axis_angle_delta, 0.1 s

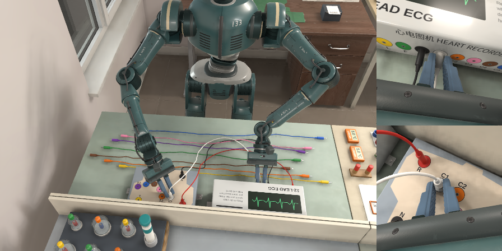R 675 -150 60, 49 43 -76, 66 -75 0, 14. L 590 195 45, 77 2 -64, 1 -100 -2, 14. Base. Camera 1301 49 1145, -66 -12 -74, -13 99 -4

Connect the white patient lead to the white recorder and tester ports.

right position: 0.1 0.1 0.0; rotation: -0.73 0.68 0.01 0.3; gripper: 2.6
left rotation: -0.29 -0.38 -0.88 0.1; gripper: 2.6
base: 0.0 0.0 0.0
